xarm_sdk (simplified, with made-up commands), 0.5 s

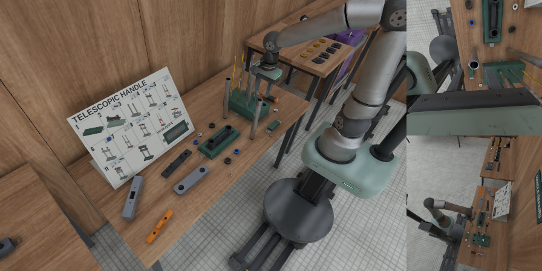R 106 -357 985, 1 0 -100, 0 -100 0, 46. Base. Camera 897 41 1633, -49 -46 -74, -69 72 0
arm.set_servo_cartesian([106.3, -356.9, 985.5, -180.0, -0.3, -0.2])
arm.set_gripper_position(356)
base.move(0.0, 0.0, 0.0)

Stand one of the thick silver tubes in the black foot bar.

arm.set_servo_cartesian([107.1, -356.0, 965.4, -179.9, -0.3, -0.1])
